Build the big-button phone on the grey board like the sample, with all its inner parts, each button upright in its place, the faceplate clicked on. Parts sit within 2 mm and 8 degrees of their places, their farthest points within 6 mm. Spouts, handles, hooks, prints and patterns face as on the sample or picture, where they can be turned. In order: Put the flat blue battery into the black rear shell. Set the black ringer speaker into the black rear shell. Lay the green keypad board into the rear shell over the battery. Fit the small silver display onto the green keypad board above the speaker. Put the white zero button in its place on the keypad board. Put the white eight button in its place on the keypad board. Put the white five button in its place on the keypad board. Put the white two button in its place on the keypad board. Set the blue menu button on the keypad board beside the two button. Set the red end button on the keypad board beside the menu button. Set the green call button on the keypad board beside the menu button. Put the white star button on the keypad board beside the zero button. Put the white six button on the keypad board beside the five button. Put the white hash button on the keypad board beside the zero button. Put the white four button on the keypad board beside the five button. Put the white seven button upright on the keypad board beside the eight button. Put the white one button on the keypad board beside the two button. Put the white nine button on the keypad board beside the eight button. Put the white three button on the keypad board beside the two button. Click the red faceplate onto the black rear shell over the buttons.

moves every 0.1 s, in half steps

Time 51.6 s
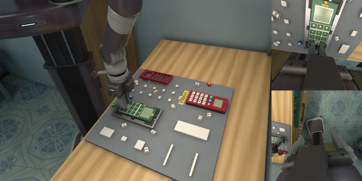C542 R377576344500600501400500499094e365455373 L476634378500600500454500411014e494513356

hold
hold
L500500503500500500510
L498500501500500500505
L498498501
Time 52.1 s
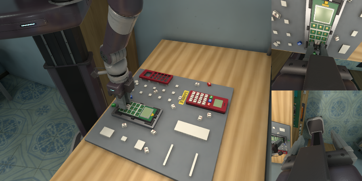C542 R377576345500600500400500499094e365455373 L476634378500600500454500411019e494513356

hold
hold
hold
L497492503
L500486503500502500505
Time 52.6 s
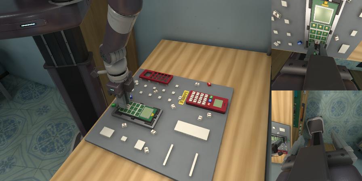C542 R377576345500600501400500499094e365455373 L476633378500600500454500411019e494513356

L508488506500508500500
L523494512500516500500
L555498522500536500500
L586500532498558501500
